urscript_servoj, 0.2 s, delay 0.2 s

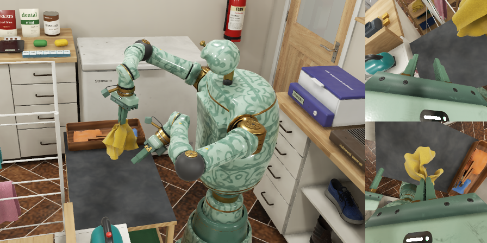R joints 121 21 -95 95 142 -110 78, 475 -58 284, 9 0 -100, 51 -86 5, 3. L joints 102 35 -95 140 88 -121 104, 445 112 211, 72 0 -69, -46 -75 -48, 40. Torso joints 318. Base. Camera 712 1371 1132, -28 -82 -50, -96 28 8
servoj([2.1057, 0.3647, -1.6533, 1.6556, 2.4803, -1.9215, 1.3623]) # right
rq_move(248) # right
servoj([1.7829, 0.6087, -1.6515, 2.4445, 1.5278, -2.1158, 1.8124]) # left
rq_move(163) # left
set_torso([0.318])
set_base([0.000, 0.000, 0.0000])

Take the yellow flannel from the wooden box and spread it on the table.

servoj([2.1054, 0.3656, -1.6528, 1.6565, 2.4799, -1.9212, 1.3618]) # right
rq_move(245) # right
servoj([1.8037, 0.4396, -1.7441, 2.4241, 1.4707, -2.2829, 2.1533]) # left
set_base([0.000, 0.000, 0.0001])
